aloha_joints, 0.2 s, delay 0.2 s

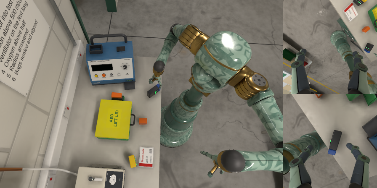R joints -41 38 -1 131 -151 69 -81, 169 -217 181, 22 14 -96, 27 -96 -7, 64, tips 0 -38 97, 0 37 97. L joints 99 68 -83 107 -82 104 -50, 349 273 494, 0 0 -100, 0 -100 0, 83, tips 0 50 96, 0 -49 97. Torso joints 713. Camera 575 101 1245, -26 -29 -92, -75 66 1
[1.732, 1.184, -1.443, 1.868, -1.430, 1.816, -0.865, 1.00, 0.000, 0.050, 0.096, 0.000, -0.049, 0.097, -0.712, 0.656, -0.024, 2.288, -2.644, 1.197, -1.410, 0.76, 0.000, -0.038, 0.097, 0.000, 0.037, 0.097, 0.713]

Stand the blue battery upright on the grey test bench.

[1.731, 1.184, -1.444, 1.868, -1.431, 1.815, -0.865, 1.00, 0.000, 0.050, 0.096, 0.000, -0.049, 0.097, -0.749, 0.558, -0.033, 2.270, -2.766, 1.380, -1.216, 0.77, 0.000, -0.038, 0.097, 0.000, 0.037, 0.097, 0.713]
